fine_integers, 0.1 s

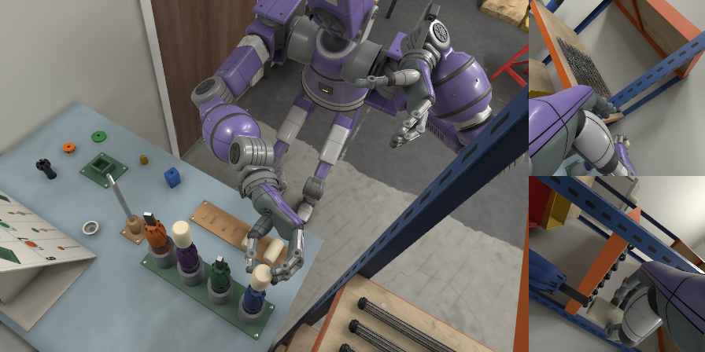R 761 132 279, 99 13 -2, -13 99 1, 26, tips 15 27 124, 22 67 125, 5 69 125, -12 63 122. L 462 179 422, 82 -56 -9, -55 -83 9, 96, tips 15 12 123, 21 -106 124, 4 -106 125, -13 -107 122. Camera 934 168 801, -53 -19 -83, -48 87 10
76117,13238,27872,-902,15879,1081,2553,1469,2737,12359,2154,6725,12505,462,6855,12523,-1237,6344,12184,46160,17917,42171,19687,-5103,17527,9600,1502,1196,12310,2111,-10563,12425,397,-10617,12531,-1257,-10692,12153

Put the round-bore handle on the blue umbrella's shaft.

75869,12918,27522,-677,15587,1295,1068,1544,4158,11959,2100,5781,12237,431,6315,12360,-1237,6384,12183,46175,17884,42160,19691,-5112,17523,9600,1502,1196,12309,2111,-10563,12425,397,-10616,12531,-1257,-10692,12153
